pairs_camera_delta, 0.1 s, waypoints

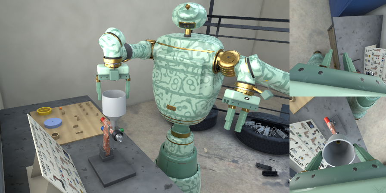R -121 -3 881, -3 92 38, 97 -7 24, 95. L 302 105 778, -25 96 11, -94 -21 -27, 34. Base. Camera 708, 4 -93 -37

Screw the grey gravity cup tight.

R: position x=-1 y=+1 z=+0 rotation rx=+0.2 ry=-2.8 rz=-1.1 grip=-40 | L: position x=+0 y=-1 z=+1 rotation rx=+0.4 ry=-0.3 rz=+0.4 | base forward=+0 left=+0 turn_left=+0.0
